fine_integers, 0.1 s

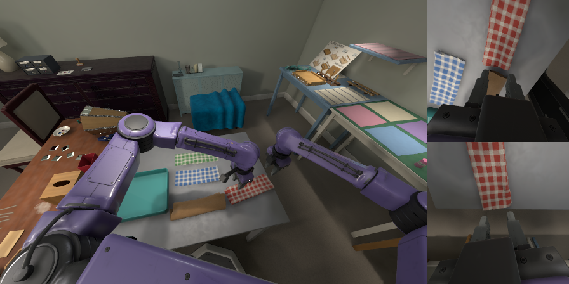R 530 -166 142, 1 0 -100, 81 59 0, 33. L 425 -23 143, 1 0 -100, -81 -58 -1, 34. Base. Camera 124 16 730, 65 16 -75, 23 -97 0
52986,-16629,14184,14178,27959,29,3340,42483,-2331,14265,-27906,14312,-51,3356,0,0,0

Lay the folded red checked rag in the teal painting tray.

53190,-16532,14141,14190,27971,-10,3340,42660,-2231,14185,-27928,14322,-33,3356,-2960,61,-463
